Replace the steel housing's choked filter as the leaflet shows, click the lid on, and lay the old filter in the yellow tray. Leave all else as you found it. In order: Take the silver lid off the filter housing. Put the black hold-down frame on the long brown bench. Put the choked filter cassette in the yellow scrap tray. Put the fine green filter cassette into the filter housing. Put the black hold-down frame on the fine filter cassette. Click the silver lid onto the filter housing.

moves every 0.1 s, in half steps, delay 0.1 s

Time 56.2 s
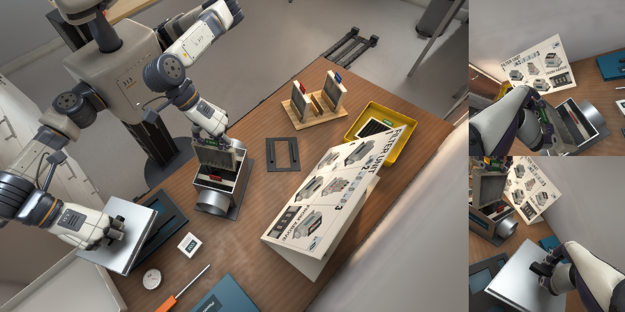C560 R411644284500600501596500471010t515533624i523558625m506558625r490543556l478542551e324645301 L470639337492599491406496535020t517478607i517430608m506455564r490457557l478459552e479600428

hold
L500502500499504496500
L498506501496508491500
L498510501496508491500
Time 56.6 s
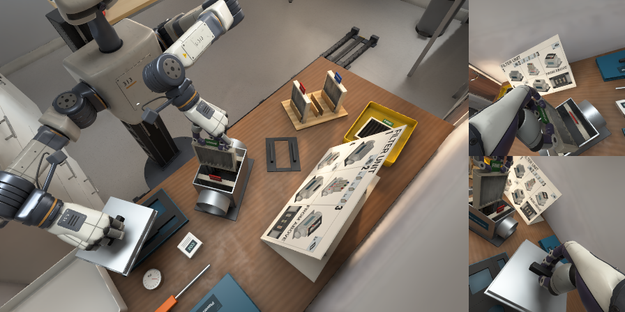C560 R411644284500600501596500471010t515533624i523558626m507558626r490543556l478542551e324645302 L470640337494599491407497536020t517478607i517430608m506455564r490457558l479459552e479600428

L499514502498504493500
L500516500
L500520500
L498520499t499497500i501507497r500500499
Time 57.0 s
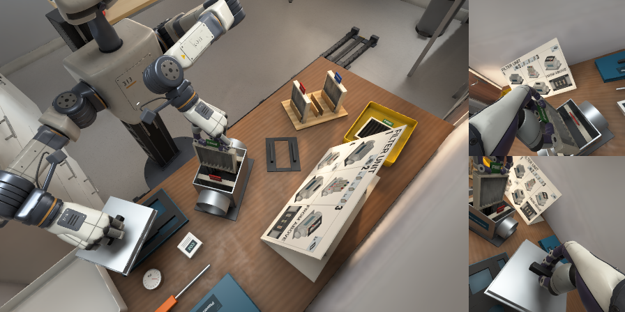C560 R411644284500600501596500471010t515533624i523558626m507558626r490543556l478542551e324645302 L470641337497599489408502538020t517477606i517429609m506455564r490457558l479459552e480601429

Lm500500499l500499499
hold
Li501509496
Lm500500499r500499499
L496512499
L496506499
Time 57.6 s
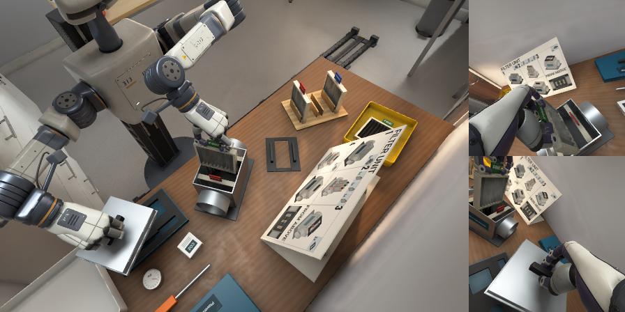C560 R411644284500600501596500471010t515533624i523558626m507558626r490543556l478542551e324645302 L470641337497599489408501538020t517477605i517428608m506455564r490457557l478458551e481601429

L496498499
L498492501
L498492501
L499494502
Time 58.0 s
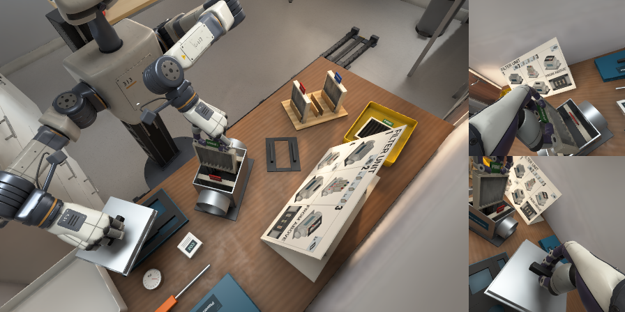C560 R411644284500600501596500471010t515533624i523558626m507558626r490543556l478542551e324645301 L470640337497599490408501538020t516478606i517429608m506455563r490457556l478458551e480601428

Rt502511497m499494497
L500498500
hold
hold
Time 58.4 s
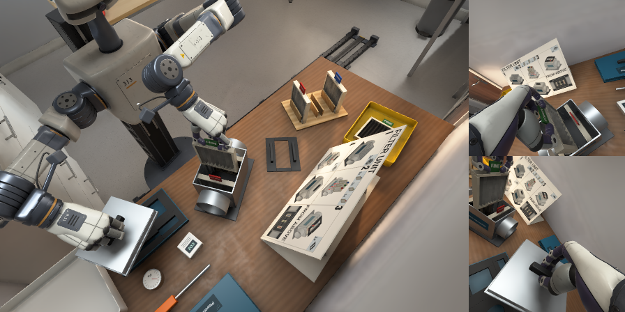C560 R411644284500600501596500471010t515533624i523558626m506558625r490543556l478542551e324645301 L470640337497599490408501538021t516478607i517430607m506455563r490457556l478458551e480600429

L500506500499498498500
L502512501
L500516500
L500516500
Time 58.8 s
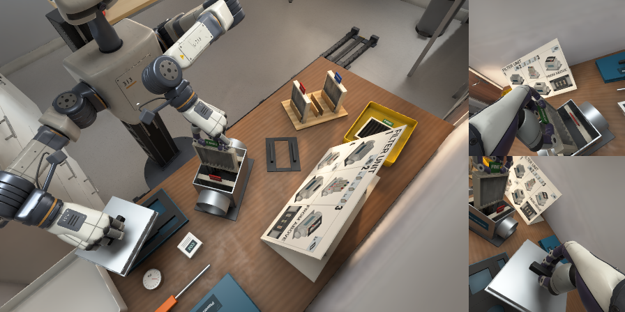C560 R411644284500600501596500471010t516533624i523558626m506558625r490543556l478542551e324645301 L470641337498599489407503538021t516478607i517430607m506455563r490457556l478458551e480601428

hold
hold
L499500502
hold
hold
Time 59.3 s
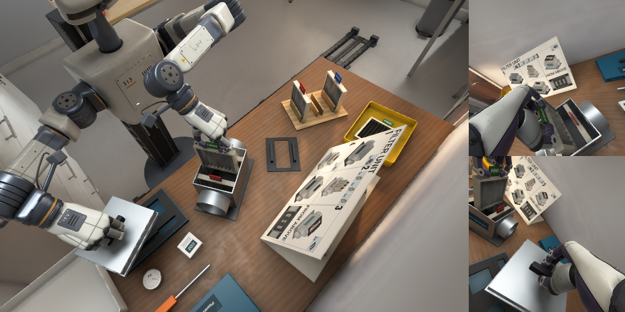C560 R411644284500600501596500471010t516533624i523558626m506558625r490543556l478542551e324645301 L470643337498599489407503538021t516478607i517430607m506455563r490457556l478458551e481602428

L500522500
L500546500e507512498
L502570501t499495498i501507498
L502578501
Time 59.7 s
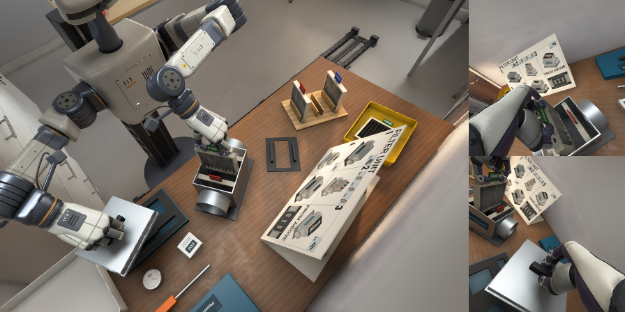C560 R411644284500600501596500471010t516533624i523558626m506558625r490543556l478542551e324645302 L470648337498599489407503538021t516478607i517430607m506455563r490457556l478458551e481603428

L499580502499500502500
Rt500511497 L499574502
L500560500t502495499i501505499
L502546501t502496499e505516495
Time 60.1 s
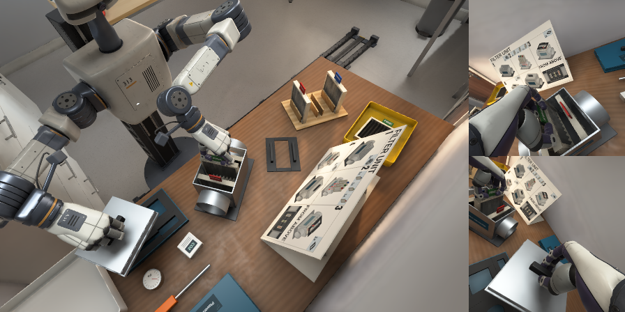C560 R411644284500600501596500471010t516533624i523558626m506558625r490543556l478542551e324645302 L470663337498599489407502538017t515477606i518435606m506455563r490457556l478458551e484609427

L500536500m500500501r500501500e501510496
L500530500t501495499i500502500
L502522499t501496498
Lt501496498i500503499m500500499
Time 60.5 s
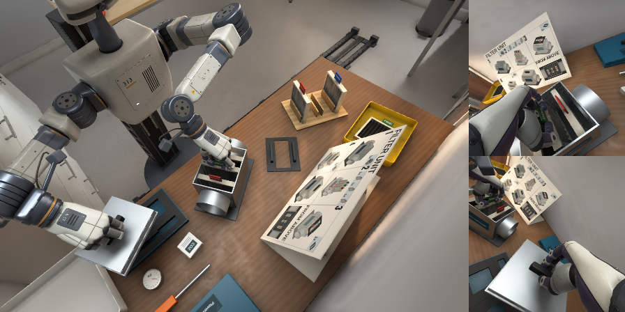C560 R411644284500600501596500471010t515533624i523558626m506558625r490543556l478542551e324645301 L470670337498599489407502538014t517475607i518436607m507455564r490457556l478458551e485612426

Lr499499499
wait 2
L505500497t500498499i499500500m500501500r500500501
Lt499503501i499494501m500500502r500502504l500500502
L505498497t499508500i498487501m500501505r500502507l501503505
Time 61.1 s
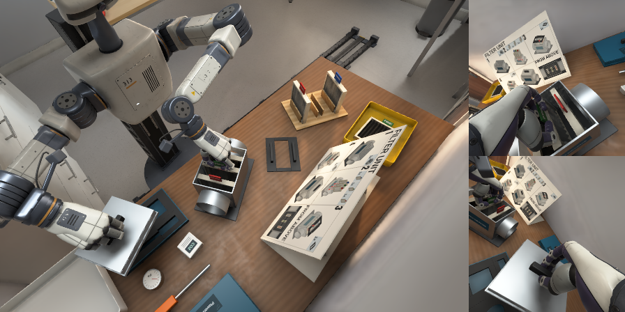C560 R411644284500600501596500471010t515533624i523558626m506558625r490543556l478542551e324645301 L470670337497599489408502538013t517474607i518437606m507455564r490457556l478458551e485612426

Lt498508501i498485501m500501507r500502508l501502504
Lt498508501i498487501m499501506l500501503
L502496499t498506500i499493500m499500505r500501503l500500502
L501474498500500500500i500499500m499500505r500500502
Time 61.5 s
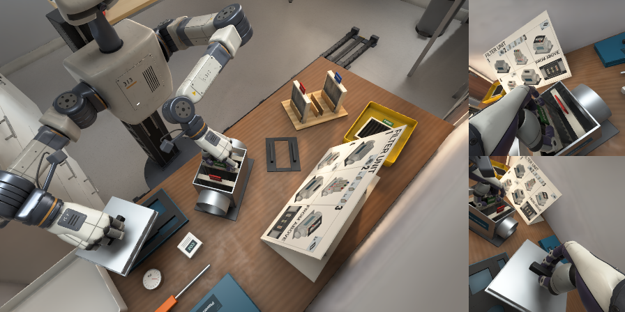C560 R412644284500600501596500471010t515533624i523558626m506558625r490543556l478542551e324645301 L470670337498599489407502538029t515483608i516421608m506456570r490459565l478460556e485612426

L500446500t501503499m500500506r500500501l500500502
L505412503500498500500t501500500m500500506
L516400510502496499500t501502505i499496508m500500501l500500502e489454520
L547418527502490499500t501507512i499486517m500500498l501500501e501462533
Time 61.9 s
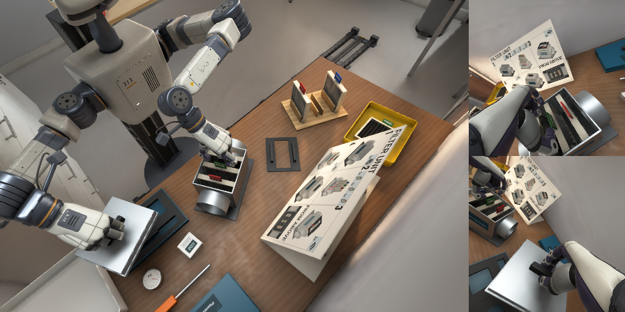C560 R411644284500600501596500471010t515533624i523558626m506558625r490543556l478542551e324645301 L471659337498599488407502537032t515486607i516421608m506456577r490459566l478460558e485609427

L577456545504486499500t501518516i500477515e517480546
L601492558506480502500t499523510l501501501e531500554
L604506561508480502500
L604514561508480500500t500509500i500496499
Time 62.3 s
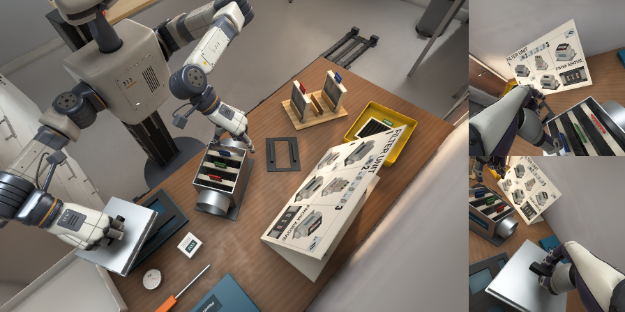C560 R412644284500600501596500471010t515533624i523558626m506558625r490543556l478542551e324645301 L486651345499600491404501527064t515506624i515397625m506456575r490460566l479461559e487604435

L604514561507480498500t500503500
L604514561506480500500t500502500e525512548
L604518561506480500500e522512543
L601528558506480500500e521516539
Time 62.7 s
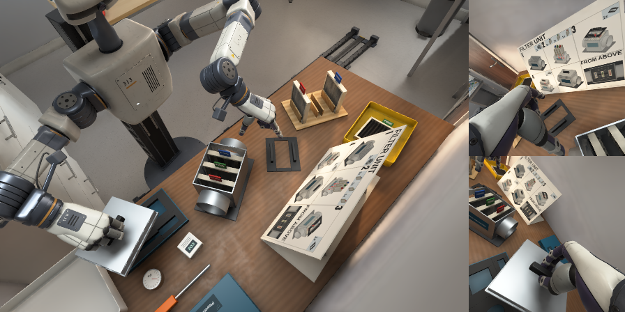C560 R411644284500600501596500471010t515533624i523558626m506558625r490543556l478542551e324645302 L505654357499600496401500515071t515512623i515394624m506456575r490460566l479461560e493607445

L593546554506482500500e523526531
L572572542506486500500e521534522
L548596529504490499500
L523614514
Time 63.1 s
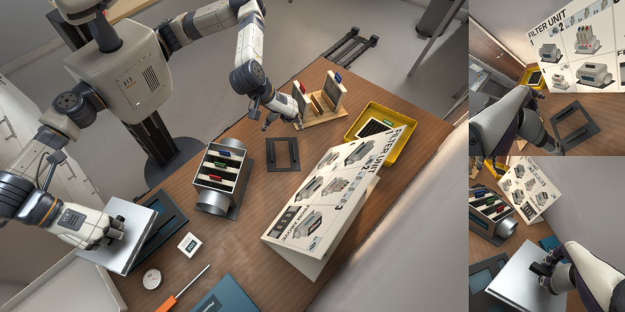C560 R411644284500600501596500471010t515533624i523558626m506558625r490543556l478542551e324645302 L521661366500600499400500505072t515512623i515394624m506456575r490460566l479461560e497612451

L507614504
L499598502e512544493
L499572502e506526493
L499540502e503514497
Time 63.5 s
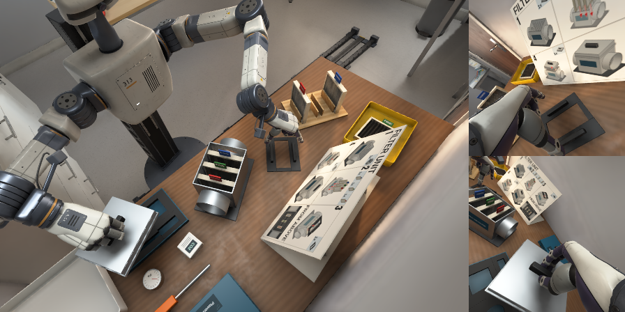C560 R412644284500600501596500471010t515533624i523558626m506558625r490543556l478542551e324645301 L524684368500600501400500502072t515512623i515394624m506456575r490460566l479461560e500621451

hold
hold
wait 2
L500500500
Li503500500m500499511
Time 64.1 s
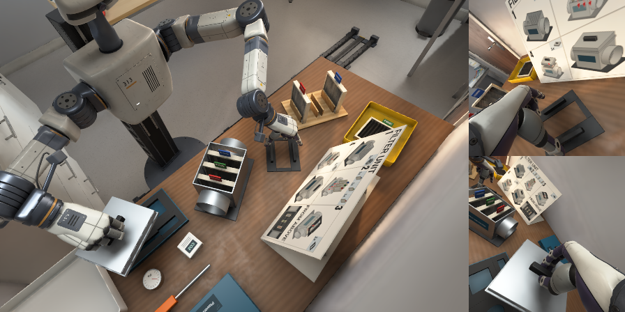C560 R411644284500600501596500471010t515533624i523558626m506558625r490543556l478542551e324645301 L524687368500600500400500502072t515512623i515394624m506456575r490460566l479461560e501623451

Li506500500m499490531
Li507500500m499461546
Li506499500m501441537
Lm501455519
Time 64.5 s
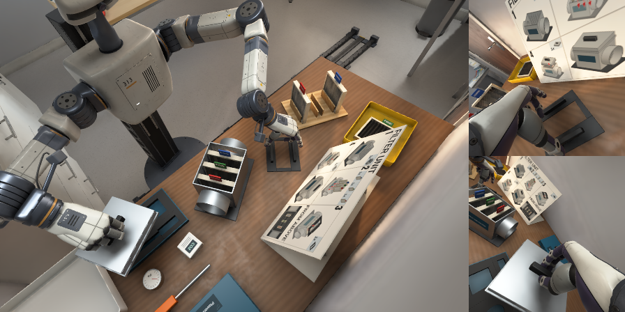C560 R411644284500600501596500471010t515533624i523558626m506558625r490543556l478542551e324645301 L524688368500600500400500502083t515513623i522395624m505435616r490460566l479461560e501623451

Rt500511496i500495498m500495498 Lm501475502
Lm500489500
hold
L501508498
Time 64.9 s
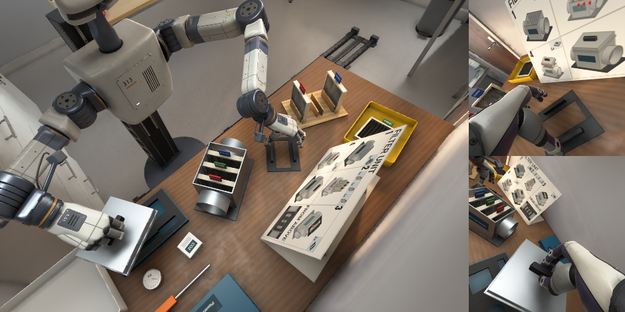C560 R411644284500600501596500471010t515533624i524558625m507558626r490543556l478542551e324645301 L524688368500600500400500502096t515512623i524394624m506396625r490460566l479461560e501623451

L501522496500498500500
L501536496
L501540498
L498538499
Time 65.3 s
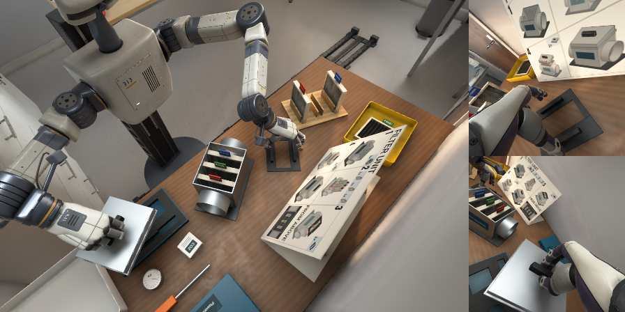C560 R411644284500600501596500471010t515533624i524558625m507558626r490543556l478542551e324645301 L524692367500600500400500502096t515512623i524394624m506394625r490460566l479461560e501625449

L498534499
L500524500t500488502i500510502m500512500
Rt502511497i499496499 L500516500
Lt500492501i500508501m500510500
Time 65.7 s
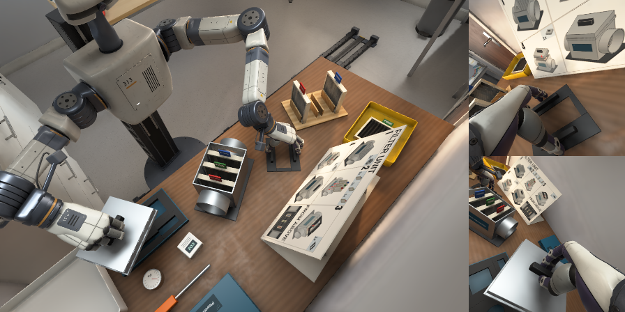C560 R411644284500600501596500471010t515533624i524558625m507558626r490543556l478542551e324645301 L524698367500600500400500502092t515507624i524399625m506400626r490460566l479461560e501629448

Lt500499500i499500500m501500500
Lt500487502i499505501m500505500r500500499l500499499
Lt501474502i499511502m500511500r500500497l500500497
Lt501466501i499516502m500516499l501500497
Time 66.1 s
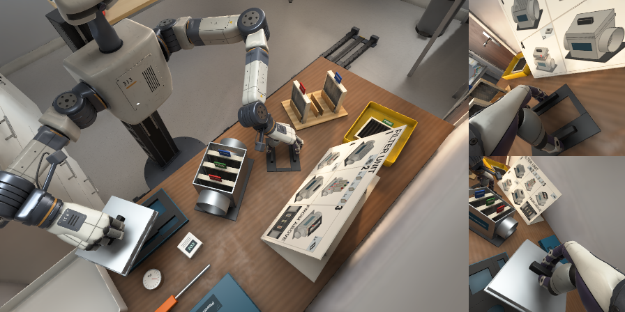C560 R411644284500600501596500471010t516534624i524559626m507558626r490543556l478542551e324645301 L524698367500600500400500502088t515505624i523401625m506402625r490460566l479461559e501629448

Lr500500497l501500497
Lt502467500i500517502m500517500r500500497l501499497
hold
Lr500500497l500500498
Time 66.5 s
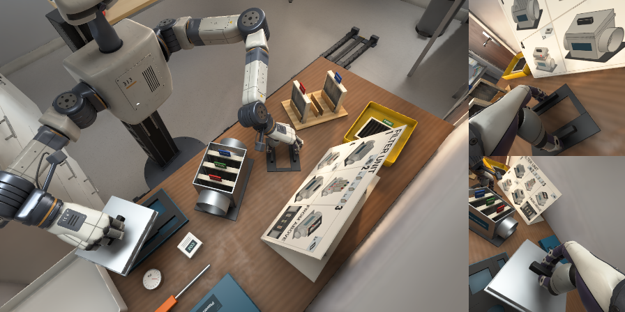C560 R411644284500600501596500471010t516534624i524559626m507558626r490543556l478542551e324645301 L523698367500600500400500502086t515503625i524402626m506402625r490460562l479460555e501629448

L502498501t501467500m499517499r500499497l500500498
L500478500e497482503
L500450500r500499497l500499498e495470503
L500418500e494458509
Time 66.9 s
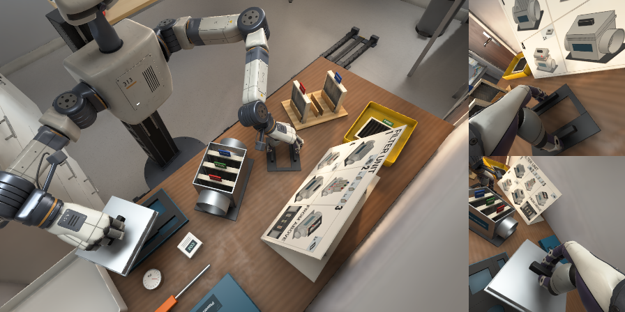C560 R412644284500600501596500471010t516534624i524559626m507558626r490543556l478542551e324645301 L524696367500600500400500501086t515503625i524402626m506402625r490459559l479460553e501629449

L500402500e491454510
L500392500r500499499l500499499e489452510
L500390500e486450507
L500392500e486454507
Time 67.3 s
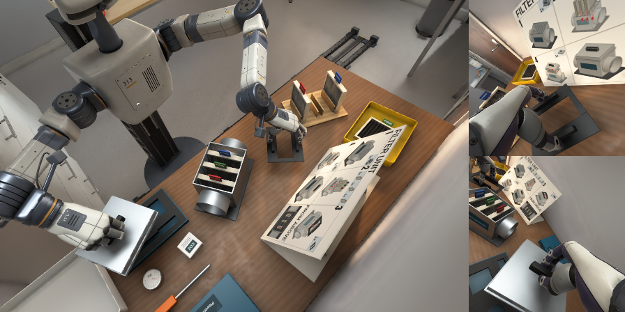C560 R411644284500600501596500471010t516534624i524559626m507558626r490543556l478542551e324645302 L524678367500600500400500502086t515503625i524402626m506402625r490458557l478459551e500620450

L500396500e484456504
L498410499e485462500
L500432500
L499462502
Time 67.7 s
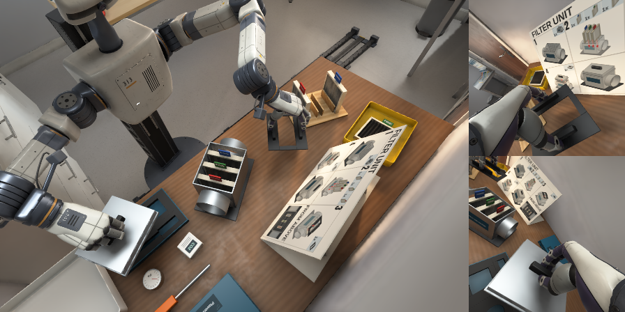C560 R411644284500600501596500471010t516534624i524559626m507558626r490543556l478542551e324645301 L524659367500600500400500501086t515503625i524402626m506402625r490458556l478459551e497612451

hold
hold
L500500500
hold
L487498493
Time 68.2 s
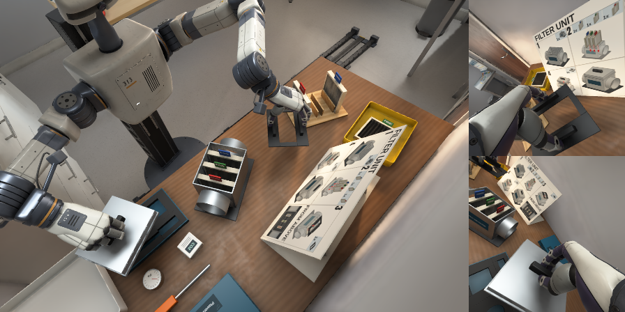C560 R412644284500600501596500471010t516534624i524559626m507558626r490543556l478542551e324645302 L524656367500600500400500502086t515503625i524402626m506402625r490458556l478459551e496610451

L469496484501504498500
L442492468501508498500
L419488456501512496500
L402488447503514497500e470478449
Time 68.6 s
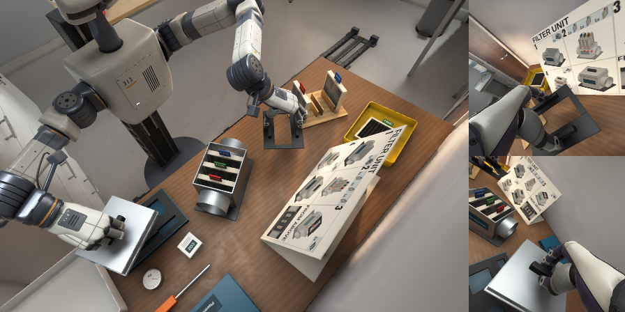C560 R412644284500600501596500471010t516534624i524559626m507558626r490543556l478542551e324645302 L519656364501600501400501504086t515503625i524402626m506402625r490458556l478459551e495609449

L397488444503516497500e465476445
L397486444503516497500
L397486444503516497500
L397486444503516497500
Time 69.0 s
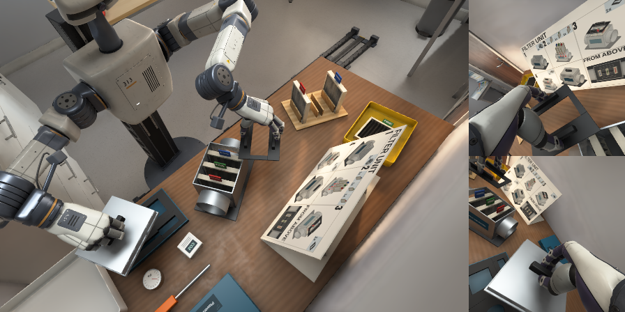C560 R411644284500600501596500471010t516534624i524559626m507558626r490543556l478542551e324645301 L500653354504600502401503514086t515503625i524402626m506402625r490458556l478459551e489605439

L397488444503516497500e452484438
L402492447501514496500e449484441
L413498452501512496500
L435512464501510498500
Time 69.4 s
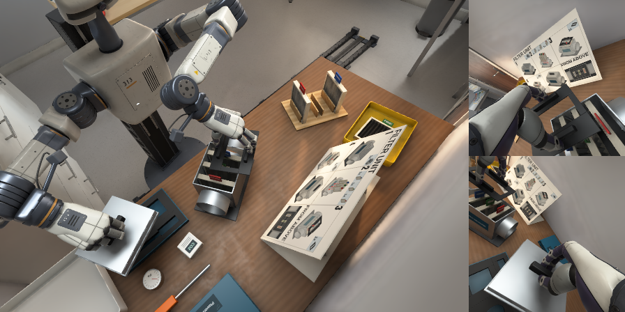C560 R412644284500600501596500471010t516534624i524559626m507558626r490543556l478542551e324645301 L481651343507600503403506524086t515503625i524402626m506402625r490458556l478459551e480602427

L462528480
L484540492e505528483
L494542498
L498532499
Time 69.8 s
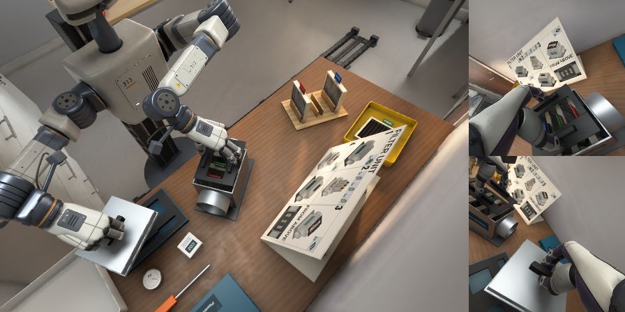C560 R411644284500600501596500471010t516534624i524559626m507558626r490543556l478542551e324645301 L471656338508600504404506528086t515503625i524402626m506402625r490458556l478459551e477605420

L500518500
hold
L499500502
hold
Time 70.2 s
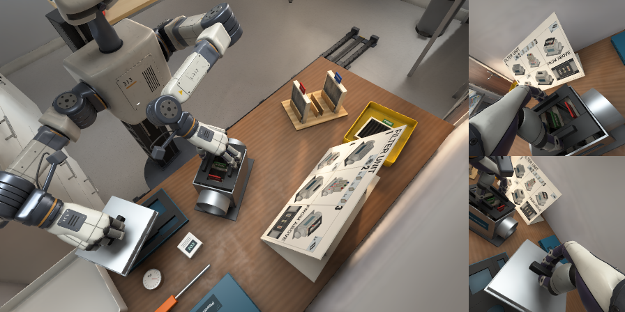C560 R411644284500600501596500471010t516534624i524559626m507558626r490543556l478542551e324645301 L471660338508600503404506528086t515503625i524402626m506402625r490458556l478459551e478608420

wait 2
L499508502
L499516504
L495516503
L494508498
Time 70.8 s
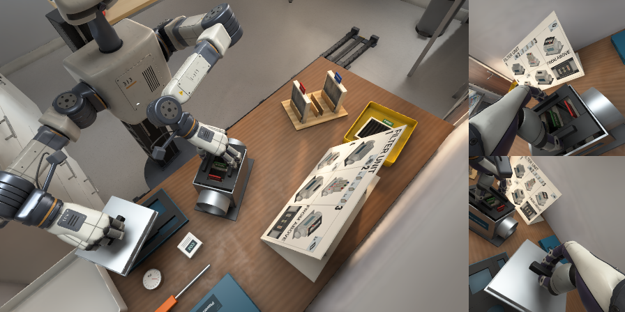C560 R411644284500600501596500471010t516534624i524559626m507558626r490543556l478542551e324645301 L471661338508600503404506528086t515503625i524402626m506402625r490458556l478459551e478608420

L493502496
L493502496499500502500e503514495
Rt500510497i499494498m499494497 L496504499498502506500
L500508500496502509500
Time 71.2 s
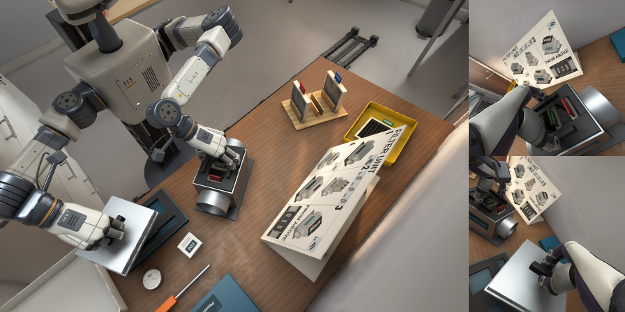C560 R411644284500600501596500471010t516534624i524559626m507558626r490543556l478542551e324645301 L470663338507600503404506528086t515503625i524402626m506402625r490458556l478459551e478609419

L501510502496500509500
L501510502496500509500
L503510503
L503510503
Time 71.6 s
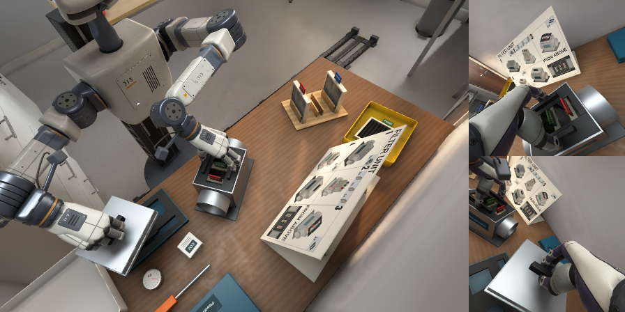C560 R412644284500600501596500471010t516534624i524558626m506558625r490543556l478542551e324645302 L470664338502600501404501528086t514503625i524402626m506402625r490458556l478459551e481612420

L503506503
L501502502
hold
hold
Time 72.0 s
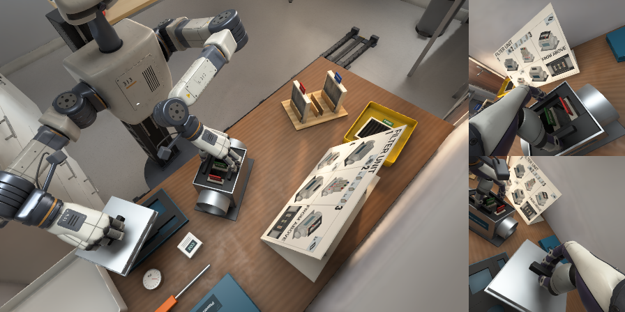C560 R411644284500600501596500471010t516534624i524558626m506558625r490543556l478542551e324645301 L471666338500600500404500529086t515503625i524402626m506402625r490458556l478459551e482613421

Lt501484501i500508501m500509500
R503498503 Lt499500500i500501500m500501500
R522496518498498499500 L500498500t500502500i500498500m500498500
R542496538 L500494500t500503500i500496500m500496500
R564496562499498498500 L500476500t500505499m500492500r500501502l500501501
R577498576499500496500 L503452503t500506499i500495499m500493500r500501504l501503503
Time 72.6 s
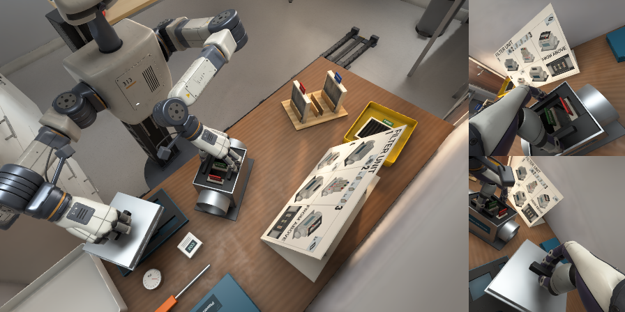C560 R416644288500600500596500472010t516533624i524558626m506558625r490543556l478542551e327646300 L471665338501600501404500529094t515507624i524398625m506399625r490458556l478459551e482613421

R585500585499500496500 L511426511m500496500l501502505
R587500585499498496500 L523412523r500501506e501458533
R587500585499498496500 L546424543e519464555
R589500588500498494500 L567448561r500501504l500500502e535478571
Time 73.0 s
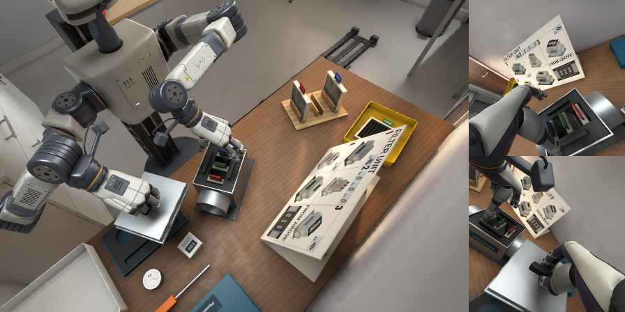C560 R433644304503600500596497472010t516533624i524558626m506558625r490543556l478542551e341647297 L473651341501600500404501529096t515513623i524394624m506393625r490460562l479461556e481608424

R587500587 L580472575e548494583
R589500588499498496500 L583480578r500500502l500500502e547500589
R587502585499498496500 L583484578e542502590
R587502585500500494500 L581484577l500500502
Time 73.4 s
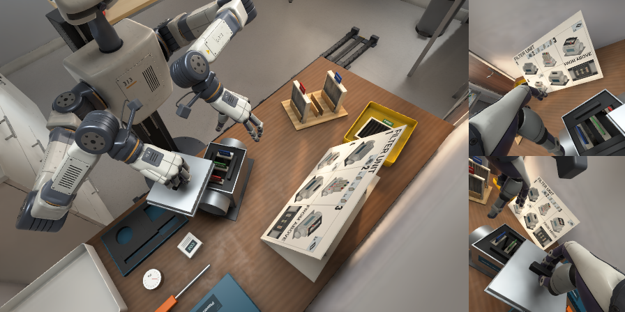C560 R449645320506600499596494473010t516533624i524558626m506558625r490543556l478542551e360646297 L488646354501600500404500529096t515513623i524394624m506393625r490460566l479461558e489605439

R586500583499500496500 L582482580
R582502580499500496500 L582484580
R564512564499498496500 L583484578e521510584
R544526545 L581484575e515510583
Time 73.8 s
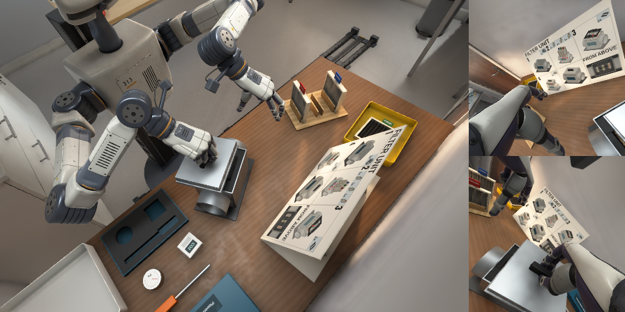C560 R466645336508600499596492473010t516533624i524558626m506558625r490543556l478542551e379644300 L504642369500600500404500529096t515513623i524394624m506393625r490460566l478461559e496607456

R521536522 L580482575e512512580
R506538508 L576484574e510514571
R500524500 L565488561
R500510500 L548490546
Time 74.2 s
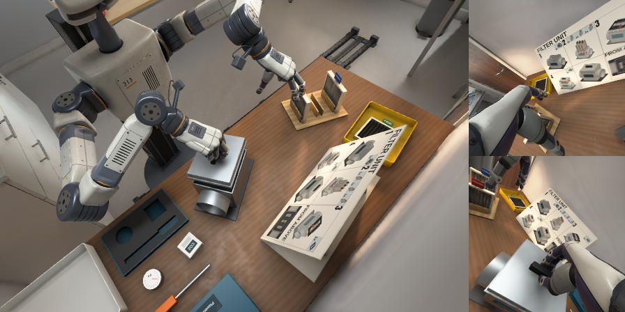C560 R470652340510600499596490474010t516533624i524558626m506558625r490543556l478542551e385647302 L519639383500600500404500529096t515513623i524394624m506393625r490460566l478461559e498609471

R500500500 L525494523
hold
L500500500
hold
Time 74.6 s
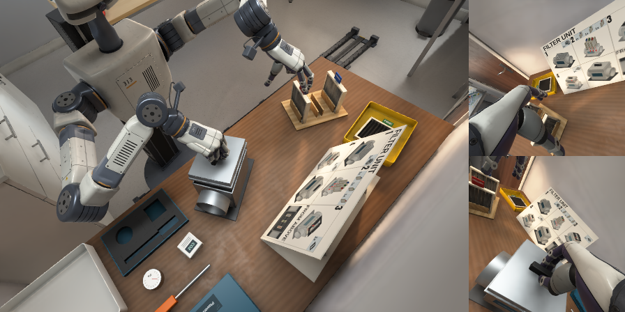C560 R470653340510600499596490474010t516533624i524558626m506558625r490543556l478542551e384648302 L524638388500600500404500529096t515513623i524394624m506393625r490460566l478461559e499611476

hold
hold
R498508499
R498518499
R498524499
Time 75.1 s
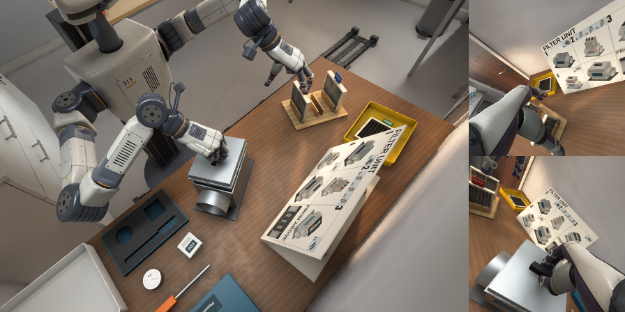C560 R470654340510600499596490474010t516533624i524558626m506558625r490543556l478542551e384648302 L524638388501600500404500529096t515513623i524394624m506393625r490460566l478461559e499611476

R498522499
R501514498502500501500
R501506496
R503500495
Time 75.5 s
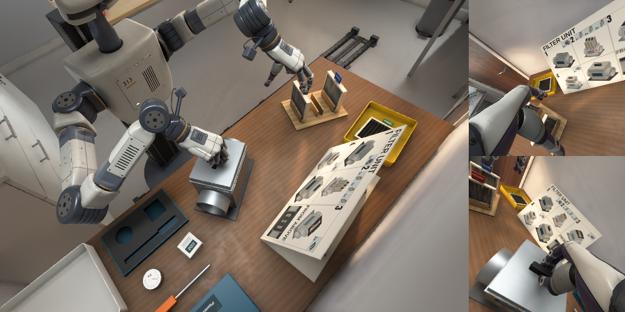C560 R470658339509600499596491474010t516533624i524558626m506558625r490543556l478542551e382650302 L524638388501600500404500529096t515513623i524394624m506393625r490460566l478461559e499611476

R503498495
R503498495
R502500494
R502502494503500503500
